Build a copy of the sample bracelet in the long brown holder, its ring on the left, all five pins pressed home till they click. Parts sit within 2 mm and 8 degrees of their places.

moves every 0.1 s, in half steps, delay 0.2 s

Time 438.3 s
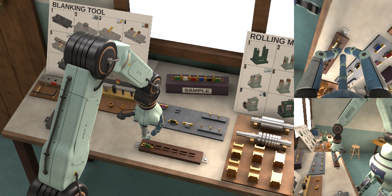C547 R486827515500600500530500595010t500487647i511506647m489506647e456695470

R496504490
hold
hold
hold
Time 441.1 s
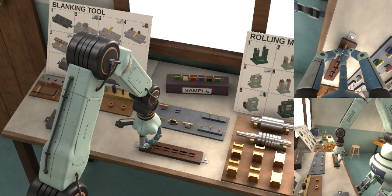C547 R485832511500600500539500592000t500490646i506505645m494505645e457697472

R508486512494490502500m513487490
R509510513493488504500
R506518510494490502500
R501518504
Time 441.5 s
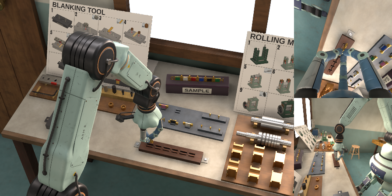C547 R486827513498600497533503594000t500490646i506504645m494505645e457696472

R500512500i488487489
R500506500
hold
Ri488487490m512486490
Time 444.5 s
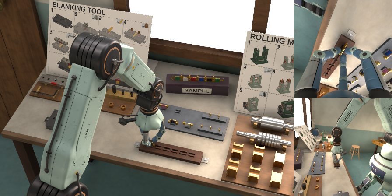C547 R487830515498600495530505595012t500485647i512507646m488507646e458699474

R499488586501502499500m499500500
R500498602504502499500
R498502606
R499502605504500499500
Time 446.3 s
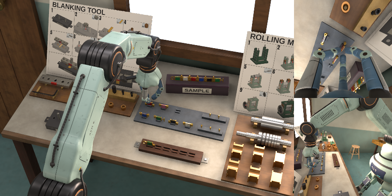C547 R487829562500600500532500595013t500485647i513507646m487507646e458721493

R499522501500502500500t500505500i496498500m504498500
R500520500
R500514500t500505500m504498500
R500508500t500500499i501500500m504497500
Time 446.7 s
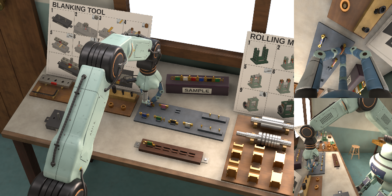C547 R487833562500600500533500594010t500487647i511506646m489507646e459723495

Rt500500499i501500500m504497500
Rm504497500
Rt500501500i499499500m501498499
Rt500508496i492495495m508494494
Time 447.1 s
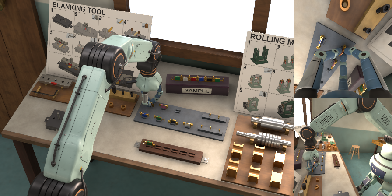C547 R487834562500600500533500594006t500488647i510506647m493505647e459724495

Rt500514493i484491490m514490489
R500498500t500517491i482489487m518488486
R500488500m516489487
R500476497m516489488
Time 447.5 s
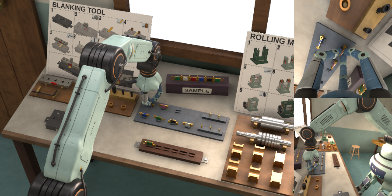C547 R487835562500600500533500594001t500489646i507505645m495504645e459724495

R504464486
R510458472m516488488
R516470446
R523486421497498500500
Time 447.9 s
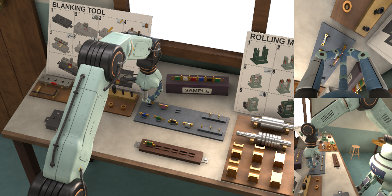C547 R488827559500600500533500594000t500490646i506505644m495504645e458718492

R527494407496498501500
R527498404496498501500
R527498401496498501500
R527498404
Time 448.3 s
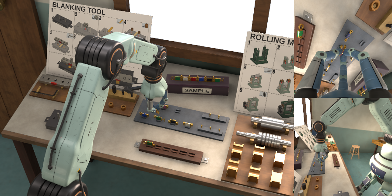C547 R493826540499600499531501595000t500490646i506505644m495504645e460707482

R527500404496500501500
R527502404496498501500
R523508418496498501500
R518516436m515488488
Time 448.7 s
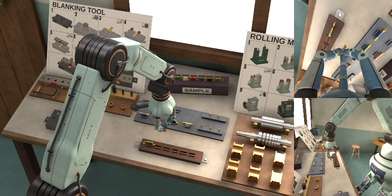C547 R499826518499600497530503595000t500490646i506505644m495504645e463700473

R511520464
R504518486
R500512497
R500506500
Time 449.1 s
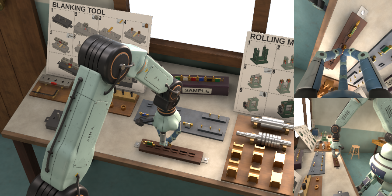C547 R501829509498600496530504595000t500490646i506505644m495504645e465699471

hold
hold
Rm514487489
hold
hold
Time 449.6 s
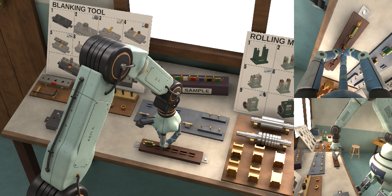C547 R501830509498600496530505595000t500490646i506505644m495504645e465700472

R500504500
R499508499
R500510497
R501510499
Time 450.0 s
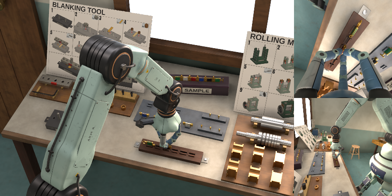C547 R501831509498600496530505595000t500490646i506505644m495504645e465701472

R500510500
R500508500
R500506500
R500504500
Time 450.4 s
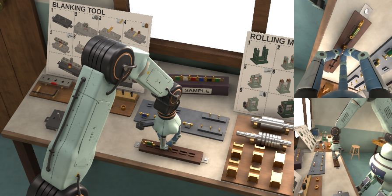C547 R501833509498600496530505595000t500490646i506505644m495504645e466702473

hold
hold
Rt500508496i492495495m507493495
Rt500499500i499500500m501500500
Rt500498500i502501500m498501500
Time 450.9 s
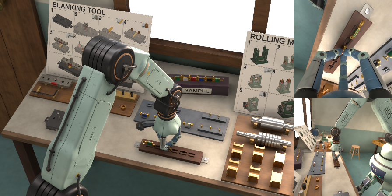C547 R501834509498600496530505595000t500490646i506505644m495504645e466702473

Rt500497500i502501500m497501500
hold
hold
Rm499501500
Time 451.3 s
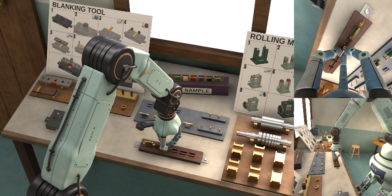C547 R501834509498600496530505595006t500486646i508506645m493505645e466702473

Rt500501500m499501500
R500494500
R500484500
R502474509
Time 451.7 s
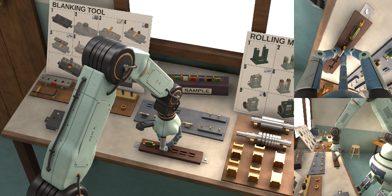C547 R501833509498600496530505595007t500487646i508506645m492506645e466702473

R504468526
R510474550501500499500t500499500i502501501m497501501
R518486575504502499500i503501501m496501501
R522496588504502499500t500498500i504501501
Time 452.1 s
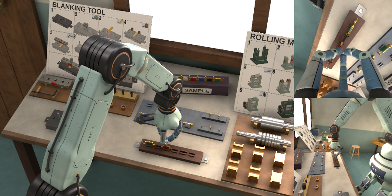C547 R502828513499600496530504595007t500487646i508506645m491506645e465700472

R520500592504502499500i503501501
R516502582504502499500
R515504565504502499500
R510506542m499500500
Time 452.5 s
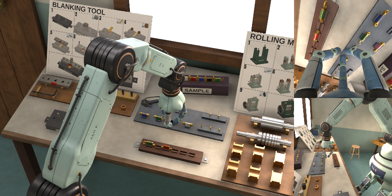C547 R507827533499600499532502595013t500485646i512507646m488507646e467709480

R505508517
R501508504
hold
hold
